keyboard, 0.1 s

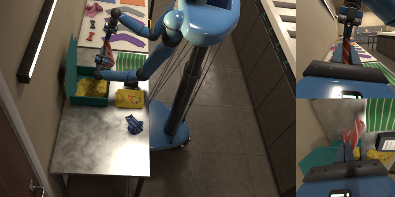R -125 1371 1595, -25 96 -10, 97 25 -3, 6. L -135 1381 1495, 8 -20 98, 97 25 -3, 24. Base. Camera 1653, 10 79 61, 99 -13 0

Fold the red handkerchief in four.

R> x3
